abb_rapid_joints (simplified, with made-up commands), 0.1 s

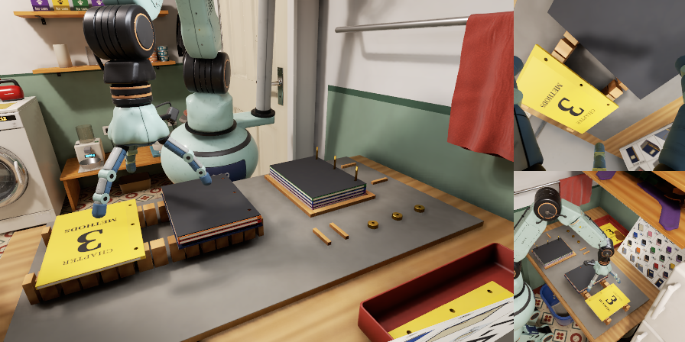R joints 31 17 112 6 42 -48, 368 -234 129, 2 -3 -100, 97 22 1, 142, tips 0 -102 134, 88 50 134, -88 51 134. Torso joints 256. Base. Camera 884 -243 363, -84 36 -40, 41 91 -4
MoveAbsJ [31.4,16.9,112.2,5.8,41.8,-48.2], v10, fine, tool0;
g_MoveTo 142.1;
Set_thumb [0.0,-101.6,133.6];
Set_index [88.1,50.4,134.1];
Set_middle [-88.0,50.9,134.3];
Set_torso [256.5];
Set_base [0.0,0.0,0.0];

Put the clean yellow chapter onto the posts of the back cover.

MoveAbsJ [37.6,19.2,109.7,6.4,43.8,-48.5], v300, fine, tool0;
Set_thumb [0.0,-101.9,133.3];
Set_index [87.4,50.6,134.4];
Set_middle [-87.5,50.5,134.3];
Set_base [0.1,0.0,0.0];
